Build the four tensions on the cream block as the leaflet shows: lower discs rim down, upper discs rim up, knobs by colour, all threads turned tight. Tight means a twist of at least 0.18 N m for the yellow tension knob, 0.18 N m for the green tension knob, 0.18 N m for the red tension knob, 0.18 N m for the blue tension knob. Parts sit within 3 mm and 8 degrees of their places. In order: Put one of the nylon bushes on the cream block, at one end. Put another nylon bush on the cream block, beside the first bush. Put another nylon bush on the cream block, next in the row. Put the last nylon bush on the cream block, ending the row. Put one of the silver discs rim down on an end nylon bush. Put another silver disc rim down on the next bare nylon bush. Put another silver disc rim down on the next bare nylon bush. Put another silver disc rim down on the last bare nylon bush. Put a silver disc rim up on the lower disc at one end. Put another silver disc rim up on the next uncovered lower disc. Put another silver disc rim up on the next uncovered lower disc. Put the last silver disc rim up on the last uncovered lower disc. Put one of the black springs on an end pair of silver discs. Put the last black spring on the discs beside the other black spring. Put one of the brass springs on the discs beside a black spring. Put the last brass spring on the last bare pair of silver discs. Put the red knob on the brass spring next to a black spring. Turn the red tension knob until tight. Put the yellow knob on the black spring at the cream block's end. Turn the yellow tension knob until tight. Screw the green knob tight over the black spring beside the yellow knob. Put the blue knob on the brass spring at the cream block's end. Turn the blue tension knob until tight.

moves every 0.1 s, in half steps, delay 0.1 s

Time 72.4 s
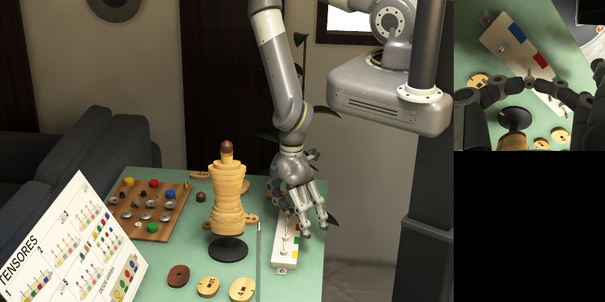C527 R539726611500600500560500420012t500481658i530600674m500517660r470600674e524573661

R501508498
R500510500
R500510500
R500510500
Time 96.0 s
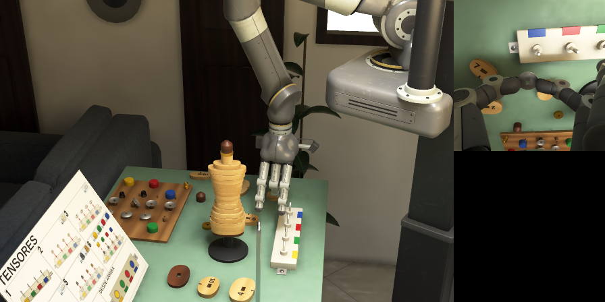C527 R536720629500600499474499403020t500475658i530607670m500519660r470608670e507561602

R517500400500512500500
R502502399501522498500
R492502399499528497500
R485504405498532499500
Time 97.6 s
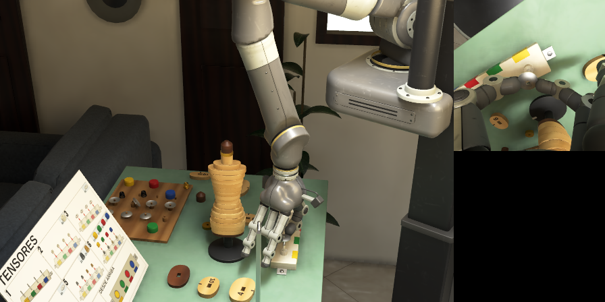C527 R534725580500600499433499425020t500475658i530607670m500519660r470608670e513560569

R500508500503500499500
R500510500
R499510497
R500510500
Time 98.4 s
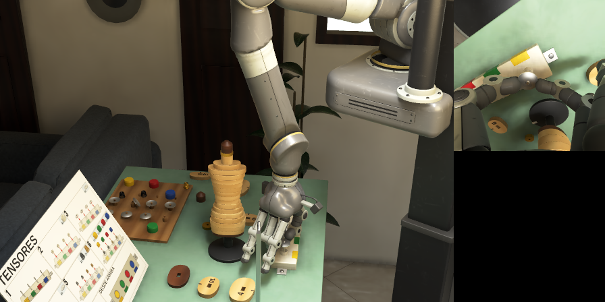C527 R533729580500600500433501425020t500475658i530607670m500519660r470608670e512564567

R500510500
R500508500
R500508500
R500510500
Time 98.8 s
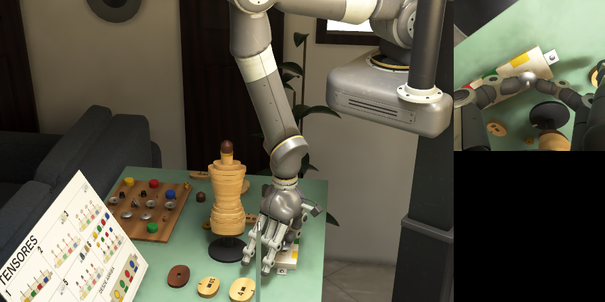C527 R534731580500600500433501425020t500475658i530607670m500519660r470608670e512566567

R500510500
R500510500
R502510501
R502508501
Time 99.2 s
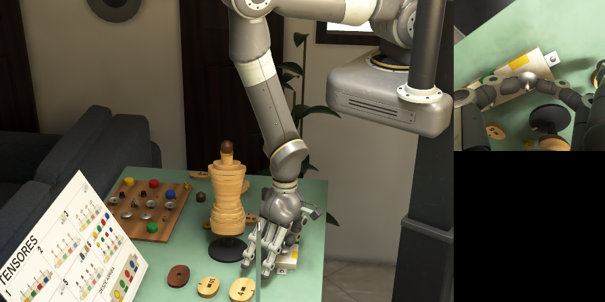C527 R533733580500600500433501425020t500475658i530607670m500519660r470608670e511568567

R500508500
hold
hold
hold
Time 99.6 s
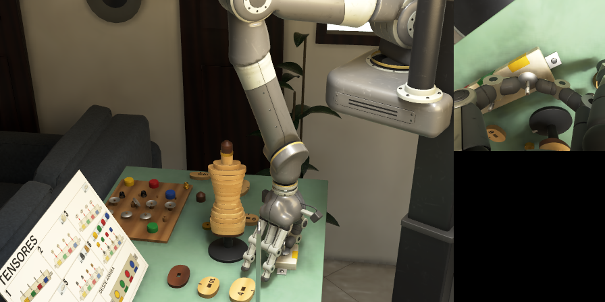C527 R534735580500600500433501425020t500475658i530607670m500519660r470607670e511570566

Rt500502499m500497499r500499500
Rt500501500m500499500r500499500
Rt500499500m500501500r500501500
Rt500497500m500503500
Rt500496500m500504500
Rt500494500i500502499m500507500r500501499
Ri500509493m500507500r500505496
Rt500497500i500512491r500506495
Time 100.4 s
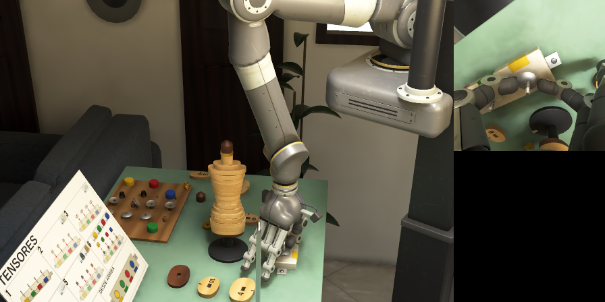C527 R534735580500600500433501425027t500472658i530608670m500523660r470609670e511570566

Rt500499500i500511492r500516487
Ri500510492
Rm500501500
Ri500504496r500508493
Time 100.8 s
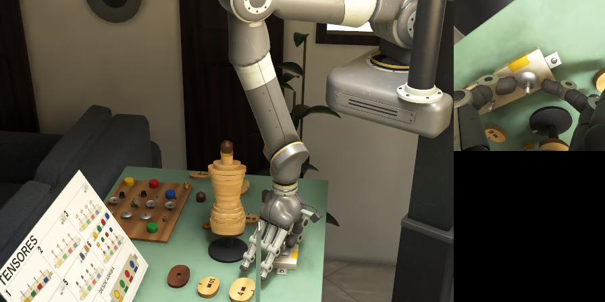C527 R534735580500600500433501425035t500469658i530620661m500528660r470615665e511570566

Rr500507494
hold
Rr500504497
Rr500503497
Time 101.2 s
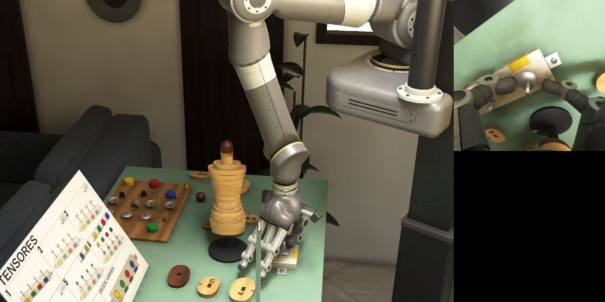C527 R534735580500600500433501425036t500469658i530624657m500528660r470621660e511570566

R499494502
R499480502
R499464497500502500500
R497446490500506500500
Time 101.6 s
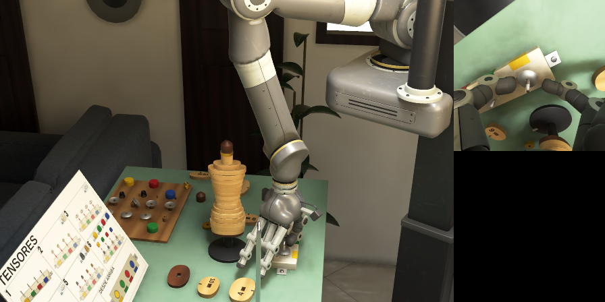C527 R533733580500600500433500425036t500469658i530624657m500528660r470624657e511568567

R492438480500514500500
R482444466500524500500
R474456454500530500500
R468464452500534500500
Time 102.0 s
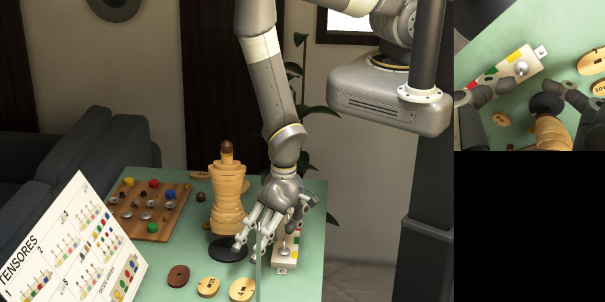C527 R531720575500600500426500433036t500469658i530624657m500528660r470624657e516554568

R465470456500536500500
R462474459498534499500
R460476462498534499500
R454476469500534500500
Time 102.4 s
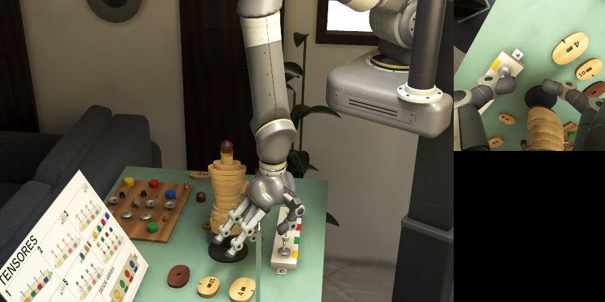C527 R524713565500600500410500456036t500469658i530624657m500528660r470624657e522545566

R451476476500534500500
R447478481500536500500
R439478491500536500500
R434478500500534500500
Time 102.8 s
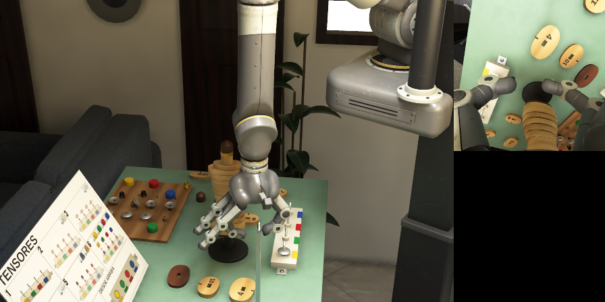C527 R513708559500600500402500482036t500469658i530624657m500529660r470624657e525541565

R432480507500534500500
R426480518500534500500
R421480529500534500500
R417482540500534500500
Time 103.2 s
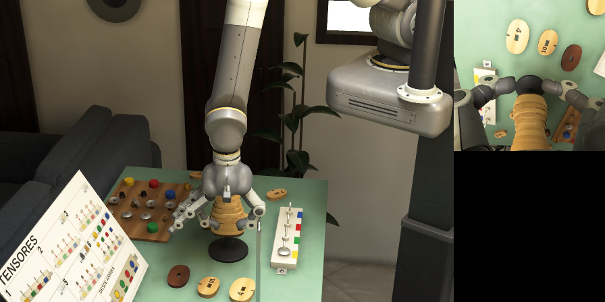C527 R497703561500600500400500509036t500469658i530624657m500529660r470624657e526540566

R416486551500534500500
R417488559499530502500
R419490565501528503500
R422492568502524501500
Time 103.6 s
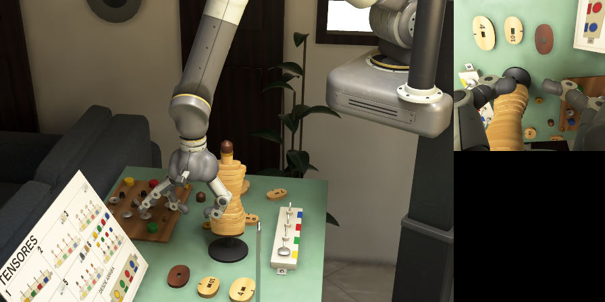C527 R479700572501600500406501534036t500469658i530624657m500529660r470624657e522542571

R426494569500522500500
R426496571499522502500
R427498574499520502500
R427498572499516502500
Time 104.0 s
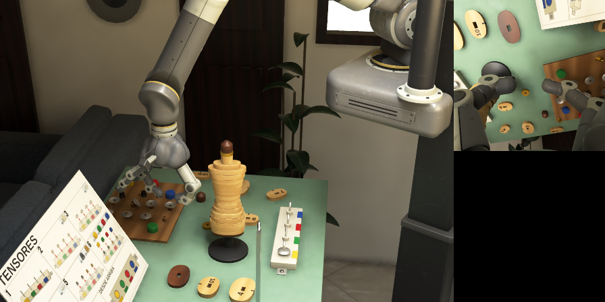C527 R462699587501600500414501551036t500469658i530624657m500529660r470624657e516547578

R427500572500516500500
R427502572502516501500
R427502572501514503500
R426502569499514502500
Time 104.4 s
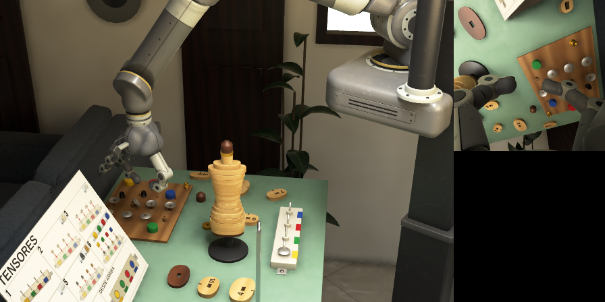C527 R446699603501600500421501561036t500469658i530624657m500529660r470624657e510557586

R426502571499514502500
R426506571499514502500
R427508567501512503500
R433510563501510503500
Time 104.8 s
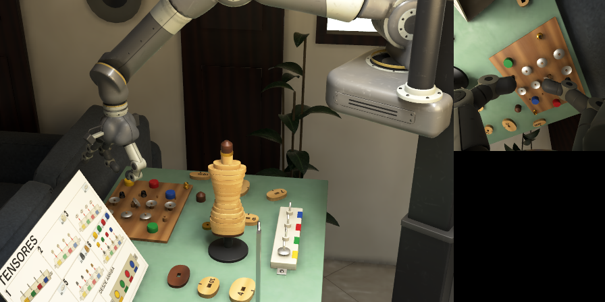C527 R429699619501600500428501570036t500469658i530624657m500529660r470624657e504571597

R442512554499510502500
R459514538499508502500
R472516524501504503500
hold
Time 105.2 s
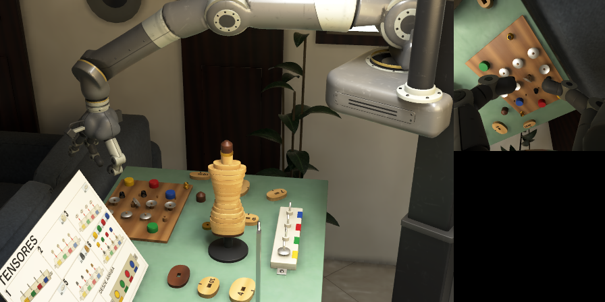C527 R417702630501600500434501575036t500469658i530624657m500529660r470624657e501589607

R497502501
hold
hold
R497502501
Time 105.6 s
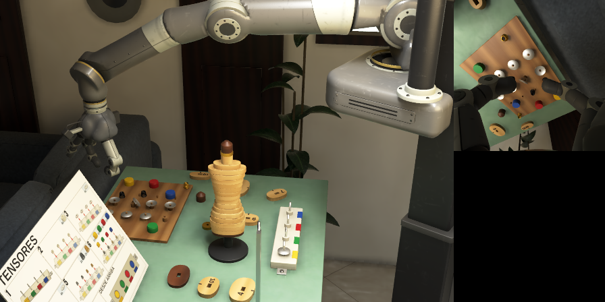C527 R415703632500600500434500575036t500469658i530624657m500529660r470624657e501593608

R500510500e499512497
R502524501e499522496
R500536500e500536500
R498544499e499546502
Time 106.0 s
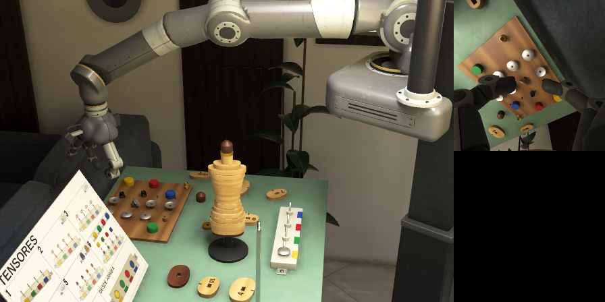C527 R415706632500600500434500575036t500469658i530624657m500529660r470624657e501595608

R500550500e500550500
R500546500e500544500
R500542500e500542500
R502542501e499544497
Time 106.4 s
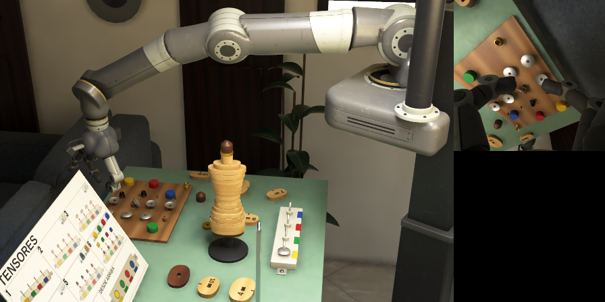C527 R415717632500600500434500575036t500469658i530624657m500529660r470624657e501606608

R500526500e500526500
R500526500e500524500
R500536500e500536500
R502538501e499536497
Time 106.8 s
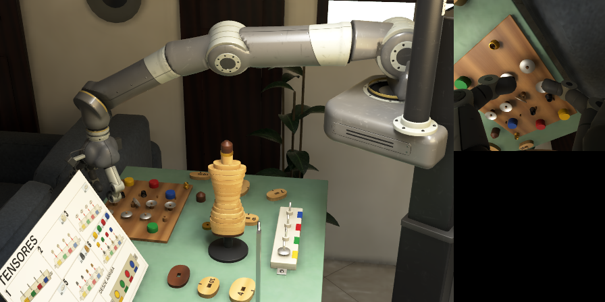C527 R415724632500600500434500575036t500469658i530624657m500529660r470624657e501613608

R499522502e501524498
R500506500
hold
hold
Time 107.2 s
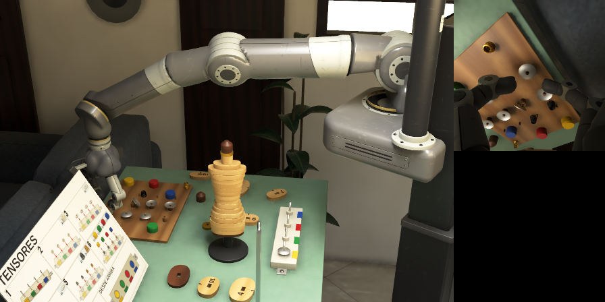C527 R415729632500600500434500575036t500469658i530624657m500529660r470624657e501619608

hold
hold
R501516498
R499530496
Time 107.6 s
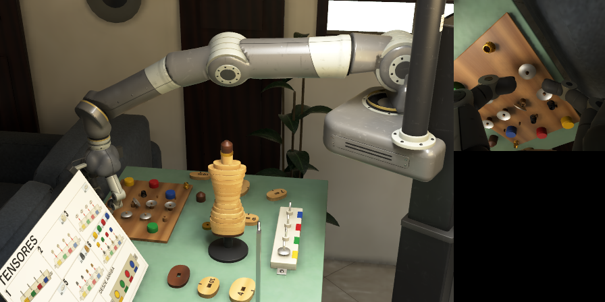C527 R415729632500600500434500575036t500469658i530624657m500529660r470624657e501619608

R501538496
R501534498497500501500
R502522501
hold
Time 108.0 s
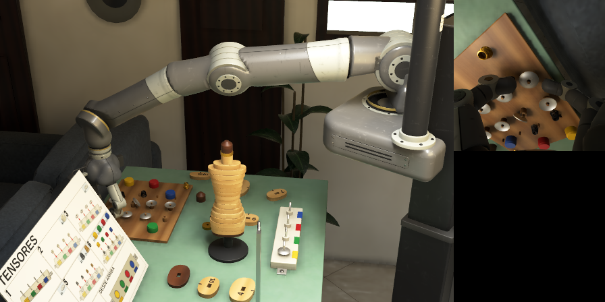C527 R415737631500600500434501575036t500469658i530624657m500529660r470624657e502626609

hold
hold
Rt500505500m500495500
hold
Rm500495500
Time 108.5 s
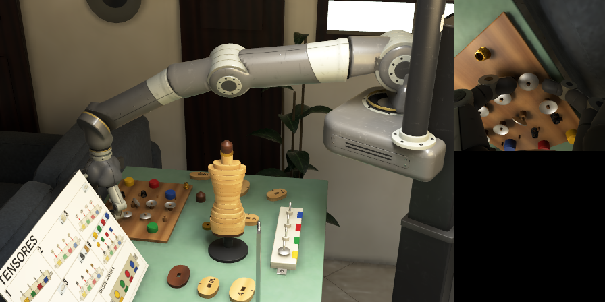C527 R415737631500600499434501575035t500470658i530624657m500528660r470624657e502626610

Rt500503500m500495500
Rt500503500m500495500
Rm500495500
Rt500499500m500499500
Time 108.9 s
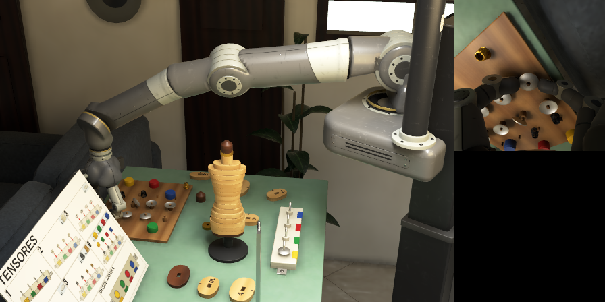C527 R415737631500600499434501575024t500474658i530624657m500522660r470624657e502626610

Rt500500499i500499502m500497499r500498501
Rt500501499i500495505m500496498r500493506
Ri500493506r500493506
Rt500503499i500493506m500495498r500493506
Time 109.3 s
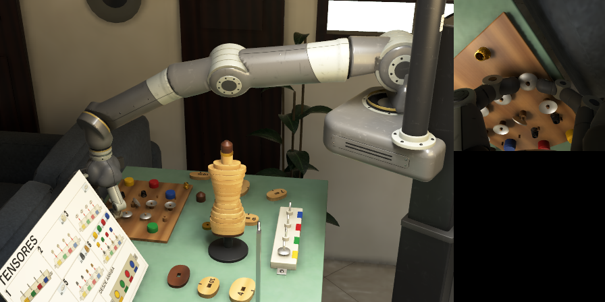C527 R415737631500600499434500575022t500474658i530624658m500520660r470622659e502626610

Ri500492506m500496499r500492506
Rt500503499i500492506r500492506
Rt500503499i500493505r500492505
Ri500494504r500493505
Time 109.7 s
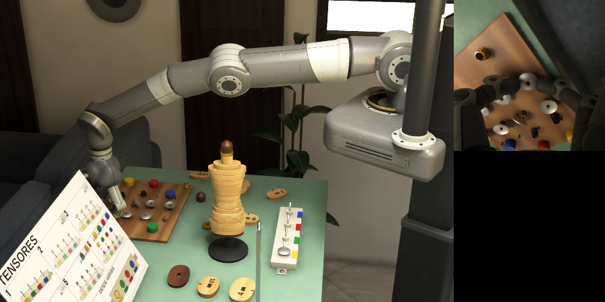C527 R415737631500600499434501575021t500475658i530614665m500519660r470613666e502626610

R500498500r500495503
R500486500i500496502r500495503e501484496
R500470500i500496502r500497501e501468496
R500454500e501454498
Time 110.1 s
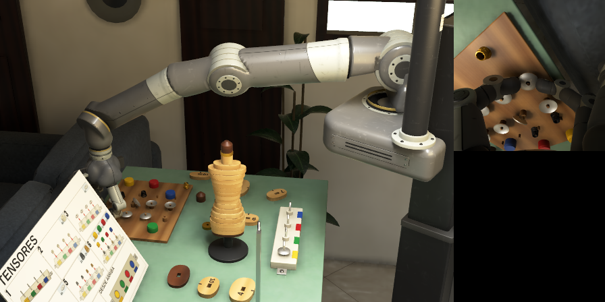C527 R415736631500600499434501575021t500475658i530608669m500519660r470606671e502625609

R500450500i500497502m500495498r500499500e499454497
R500454500e501456498
R500458500e501458503
R500458500e501458503
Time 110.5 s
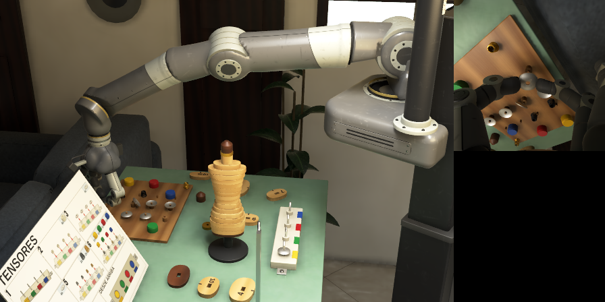C527 R415726631500600499434500575020t500475658i530604672m500519660r470604672e502615609

R500458500e501458498
R500470500e501470498
R500480500e503480499
R502478501e500478500
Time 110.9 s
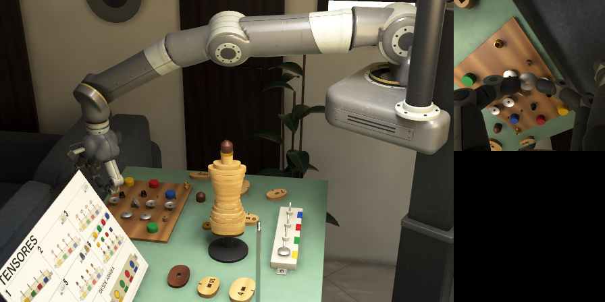C527 R415717631500600499434500575020t500475658i530604672m500519660r470603672e501606609

R500470500e502472501
R500476500e503478503
R500488500e501490503
Re501498498
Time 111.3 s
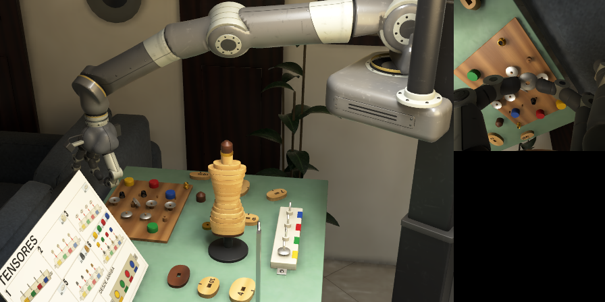C527 R415712631500600499434500575020t500475658i530604672m500519660r470603672e502601609

hold
hold
hold
R516502504502496501500
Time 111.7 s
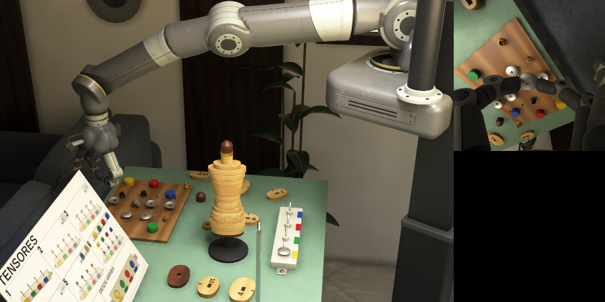C527 R415712631500600499434501575020t500475658i530604672m500519660r470603672e502601609

R535504508502492501500
R552502508502488501500
R566502511501486498500
R581504512501482498500
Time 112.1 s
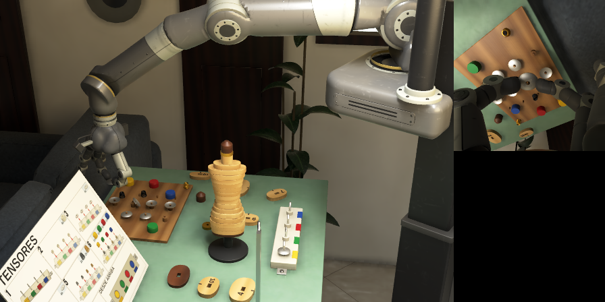C527 R422713632499600500430499571020t500475658i530604672m500519660r470603672e501591606

R593506514500478500500
R603508514500476500500
R605508515501476498500
R603508514499478497500
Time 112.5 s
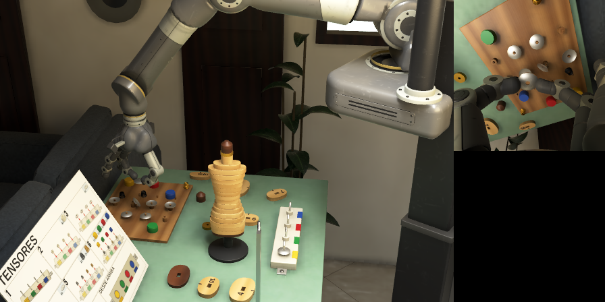C527 R441714635499600501419499559020t500475658i530604672m500519660r470603672e504573607

R603508514499478497500
R604508512501478498500
R604508512501478498500
R603508509499478497500
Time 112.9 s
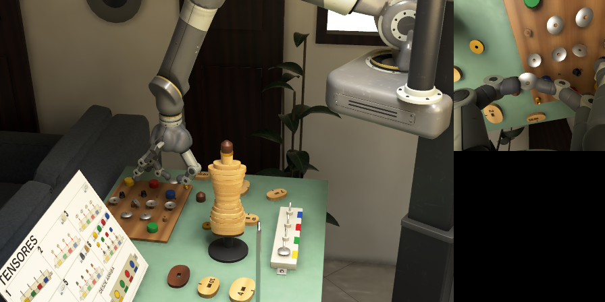C527 R464716638499600501410499544020t500475658i530604672m500519660r470603672e508561614

R604508506499478497500
R604508501501478498500
R603508497501480498500
R603510490499482497500
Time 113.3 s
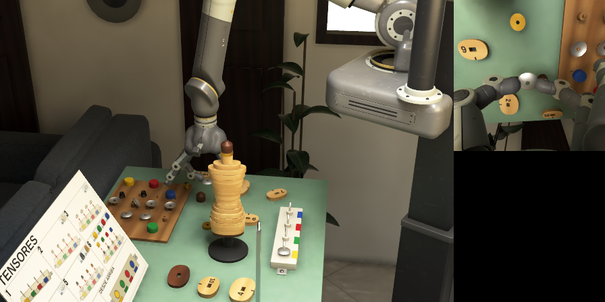C527 R488718640499600501404499527020t500475658i530604672m500519660r470603672e513554625

R602508483499484497500
R599508474499488497500
R596508462499490497500
R592508452
